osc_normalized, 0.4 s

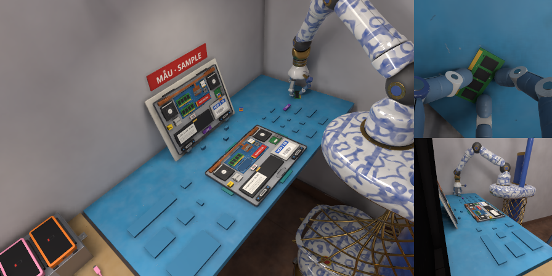R 497 -262 15, 0 0 -100, 87 49 0, 28, tips 0 -21 145, 19 12 146, -18 12 146. Base. Camera 4 794 775, 56 -49 -67, -74 -67 -12

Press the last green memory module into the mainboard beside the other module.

[0.003, 0.003, 0.048, 0.000, 0.000, 0.000, 0.84, 0.000, 0.000, 0.000, 0.000, 0.000, 0.000, 0.000, 0.000, 0.000, 0.000, 0.000, 0.000]
